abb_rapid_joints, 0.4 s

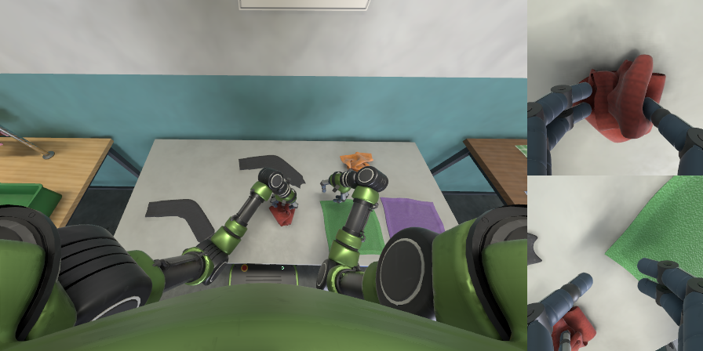R joints 25 -5 120 39 -100 117, 426 -308 911, 0 0 -100, -64 -77 0, 45, tips 0 -32 146, 12 31 146, -12 31 147. L joints -37 6 98 37 -90 113, 393 -93 856, 0 1 -100, -31 -95 -1, 47, tips 0 33 146, 12 -32 147, -12 -32 147. Torso joints 662. Base. Head 0 60. Camera 99 -1 1651, 50 0 -87, 0 -100 0
T_ROB_R: MoveAbsJ [25.2,-5.2,119.8,39.3,-99.7,116.8], vmax, fine, tool0;
T_ROB_R: g_MoveTo 45.5;
T_ROB_R: Set_thumb [0.0,-32.0,145.9];
T_ROB_R: Set_index [11.5,30.7,146.5];
T_ROB_R: Set_middle [-11.5,30.5,146.7];
T_ROB_L: MoveAbsJ [-36.6,5.5,98.4,37.4,-89.6,112.9], vmax, fine, tool0;
T_ROB_L: g_MoveTo 47.3;
T_ROB_L: Set_thumb [0.0,32.8,145.5];
T_ROB_L: Set_index [11.5,-31.6,146.6];
T_ROB_L: Set_middle [-11.5,-31.7,146.7];
Set_torso [662.0];
Set_base [0.0,0.0,0.0];
Set_head [0.0,60.0];

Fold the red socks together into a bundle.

T_ROB_R: g_MoveTo 45.6;
T_ROB_R: Set_thumb [0.0,-32.0,145.8];
T_ROB_R: Set_index [11.5,30.8,146.4];
T_ROB_R: Set_middle [-11.5,30.4,146.6];
T_ROB_L: MoveAbsJ [-36.2,5.4,98.6,37.4,-89.9,112.7], vmax, fine, tool0;
T_ROB_L: g_MoveTo 45.0;
T_ROB_L: Set_thumb [0.0,31.8,145.2];
T_ROB_L: Set_index [11.5,-30.6,146.6];
T_ROB_L: Set_middle [-11.5,-30.8,146.7];
Set_base [0.0,0.1,0.0];
